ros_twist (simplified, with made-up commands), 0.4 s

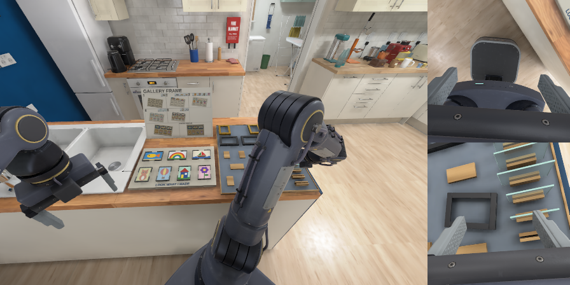R 54 -656 107, 41 -35 -84, -79 -60 -14, 90. L 377 -6 281, 0 0 -100, 0 -100 0, 110. Base. Head -50 42. Camera 25 -66 645, 48 -57 -67, -77 -64 0

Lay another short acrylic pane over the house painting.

right_twist: {linear: {x: -0.084, y: -0.072, z: -0.021}, angular: {x: -0.27, y: 0.15, z: 0.19}}
right_gripper: {position: 0.090}
left_twist: {linear: {x: -0.001, y: 0.001, z: 0.000}, angular: {x: 0.00, y: 0.00, z: 0.00}}
left_gripper: {position: 0.110}
cmd_vel: {linear: {x: 0.000, y: 0.000}, angular: {z: 0.000}}
head: {pan: 0.00, tilt: 0.00}
